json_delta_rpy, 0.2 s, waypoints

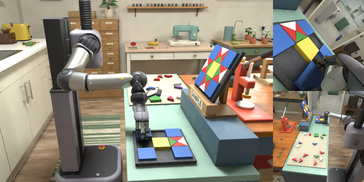R 320 -596 828, 0 0 -100, 0 -100 0, 53, tips 12 2 105, 20 68 105, 5 68 105, -8 36 47. Base. Camera 251 -1303 1269, 6 93 -36, 100 -6 0

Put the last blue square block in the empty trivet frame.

{"arm": {"position": {"x": 0.0, "y": 0.3, "z": 0.2}, "grip": 0.47, "thumb": {"thumb_x": 0.3, "thumb_y": 11.3, "thumb_z": 0.2}, "index": {"index_x": -0.3, "index_y": -5.1, "index_z": -0.3}, "middle": {"middle_x": -0.1, "middle_y": -4.8, "middle_z": -0.2}, "ring": {"ring_x": 0.0, "ring_y": 0.1, "ring_z": 0.0}}}
